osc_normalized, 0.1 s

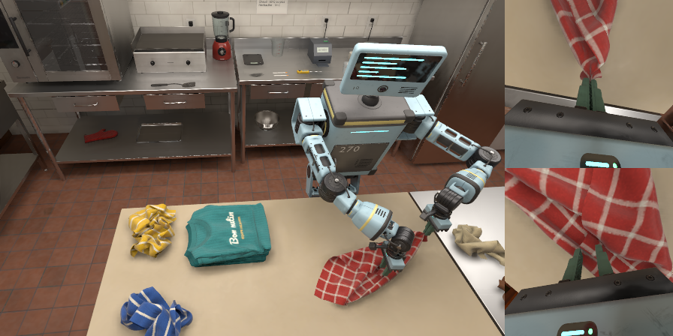R 568 -6 870, 1 -1 -100, -99 11 -1, 25. L 452 218 938, 1 0 -100, -100 1 -1, 2. Base. Camera 1165 -648 2004, -74 10 -67, 11 99 3

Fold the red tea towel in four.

[0.003, -0.001, -0.003, -0.004, 0.005, 0.108, 0.54, 0.000, 0.000, 0.000, 0.000, 0.000, 0.000, 1.00, 0.000, 0.000, 0.000]
